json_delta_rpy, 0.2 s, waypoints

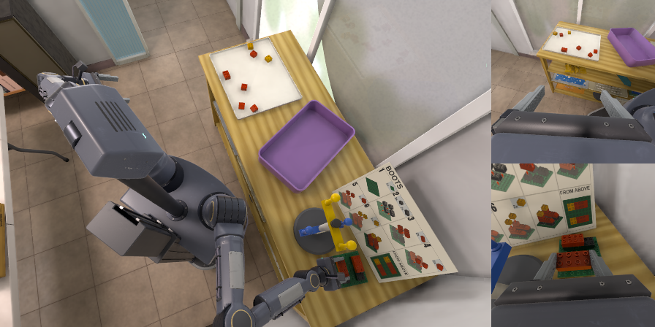R 153 -683 89, 57 -60 -56, -72 -69 0, 62. L 216 423 317, 71 -34 -62, -43 -90 0, 110. Base. Camera -43 -319 1156, 31 18 -94, 55 -83 2

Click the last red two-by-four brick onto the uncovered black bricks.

{"right": {"position": {"x": 8.9, "y": -9.5, "z": -15.4}, "rotation": {"roll": -0.4, "pitch": -0.3, "yaw": 0.5}, "grip": 0.47}, "left": {"position": {"x": 0.0, "y": 0.3, "z": -0.1}}, "base": {"forward": 0.1, "left": 0.1, "turn_left": 0.0}}
